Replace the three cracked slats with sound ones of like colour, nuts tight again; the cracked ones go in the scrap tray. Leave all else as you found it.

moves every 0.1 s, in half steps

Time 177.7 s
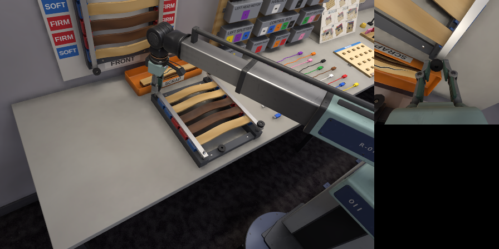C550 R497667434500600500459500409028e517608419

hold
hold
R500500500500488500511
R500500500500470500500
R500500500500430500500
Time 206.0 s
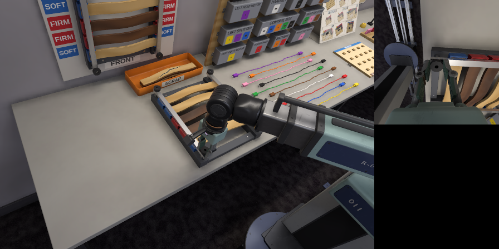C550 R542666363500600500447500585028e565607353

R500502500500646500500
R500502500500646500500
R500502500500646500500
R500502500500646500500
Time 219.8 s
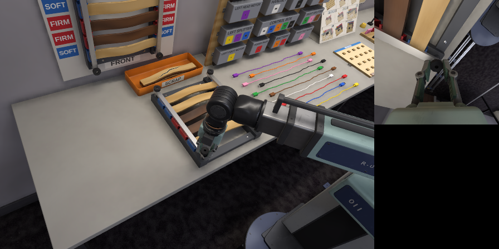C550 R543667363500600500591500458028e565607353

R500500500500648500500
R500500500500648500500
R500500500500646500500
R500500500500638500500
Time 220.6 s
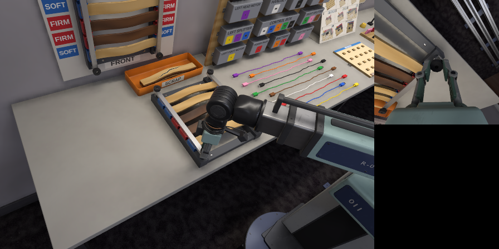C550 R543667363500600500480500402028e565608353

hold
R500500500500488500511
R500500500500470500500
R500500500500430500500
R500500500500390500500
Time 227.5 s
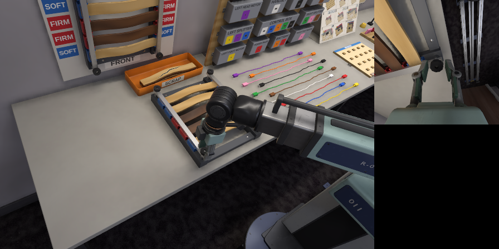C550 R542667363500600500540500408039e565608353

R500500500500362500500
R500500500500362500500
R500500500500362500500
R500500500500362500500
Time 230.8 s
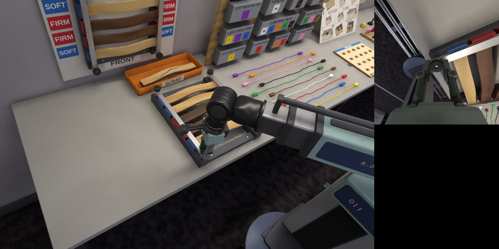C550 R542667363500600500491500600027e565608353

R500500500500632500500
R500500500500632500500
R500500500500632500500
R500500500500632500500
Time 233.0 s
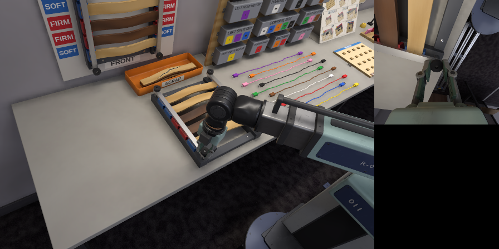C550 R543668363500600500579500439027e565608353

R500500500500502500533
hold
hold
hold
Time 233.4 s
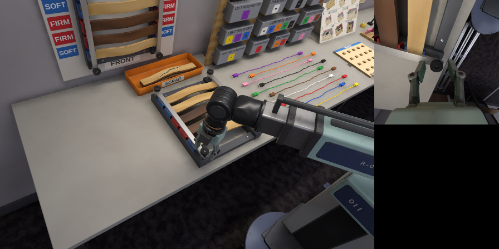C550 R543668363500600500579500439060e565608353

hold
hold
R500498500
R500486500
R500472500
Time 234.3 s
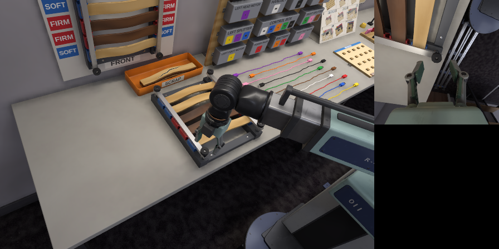C550 R542656363500600500579500438060e565598353

R500430500
R500448500
R500472500
hold
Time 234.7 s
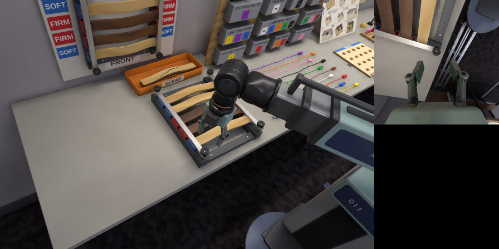C550 R543645363500600500579500438060e565590353

hold
hold
hold
hold
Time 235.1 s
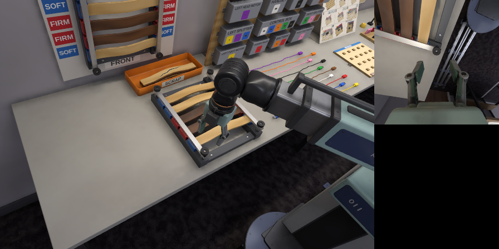C550 R543645363500600500579500438060e565590353

hold
hold
hold
hold
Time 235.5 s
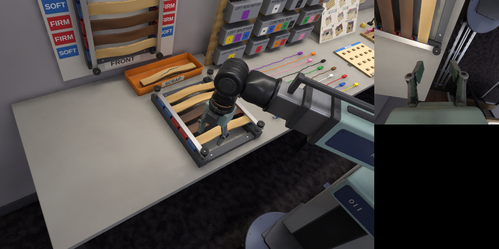C550 R542645363500600500579500438060e565590353

done
